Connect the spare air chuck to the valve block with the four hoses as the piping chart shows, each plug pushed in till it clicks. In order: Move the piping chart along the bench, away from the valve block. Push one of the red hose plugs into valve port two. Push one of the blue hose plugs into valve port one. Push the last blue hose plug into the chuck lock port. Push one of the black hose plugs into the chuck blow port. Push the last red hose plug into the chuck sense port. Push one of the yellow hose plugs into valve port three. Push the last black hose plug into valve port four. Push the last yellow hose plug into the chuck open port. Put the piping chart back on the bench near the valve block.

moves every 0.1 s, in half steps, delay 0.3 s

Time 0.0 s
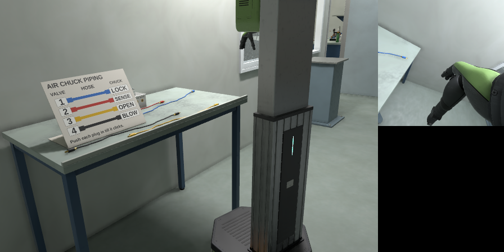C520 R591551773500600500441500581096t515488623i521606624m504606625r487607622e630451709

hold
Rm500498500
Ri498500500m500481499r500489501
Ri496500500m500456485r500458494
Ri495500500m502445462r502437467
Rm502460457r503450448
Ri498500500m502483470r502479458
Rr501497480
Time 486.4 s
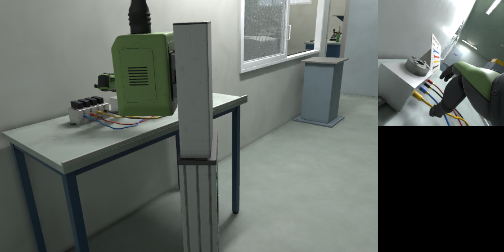C520 R413600659522586546542449575077t515503624i524594625m506595625r490540566e464567605

R453502396484454492500t500508500i500497500
R453502396481456493500t500501500i500499500m500499500
R454502399481460495500t500507500i500496500m500496500
R454502399480460499500t500498500i500499500m500499500
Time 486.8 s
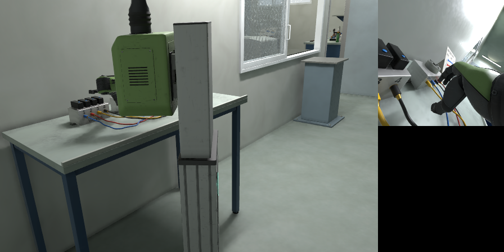C520 R404600639513587548509451587060t515510624i524585625m506584625r490540566e469566605

R455502397481458501500
R453502396484454506500
R454502399487450509500
R456504399488448513500
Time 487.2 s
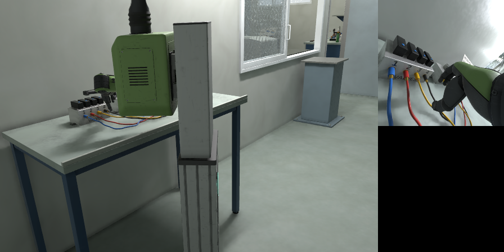C520 R395600618503592538481463591054t515513624i524582625m506582625r490540566e469574602

R456504399488448515500
R455504397487450517500
R454504399489450518500
R454504399489450520500
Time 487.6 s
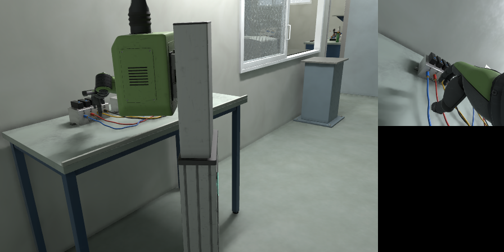C520 R387600600487595530456468584057t515511624i524583625m506583625r490540566e469582597

R456504399490452522500
R457506398489454524500
R457506398491458525500
R456506399493462527500
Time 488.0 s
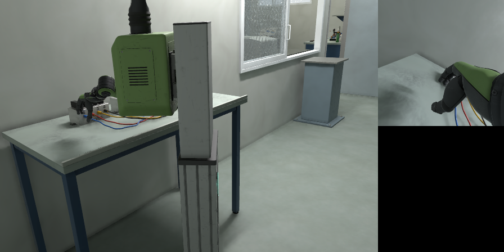C520 R376601576465593512431466563057t515511624i524583625m506583625r490540566e471591588

R463504414495470526500
R473504437497480520500
R486504465499488512500
R495504486
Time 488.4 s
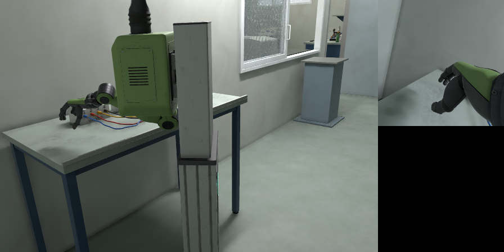C520 R366601555449586495422456544057t515511624i524583625m506583625r490540566e473604571

R499502496
hold
hold
R500496500
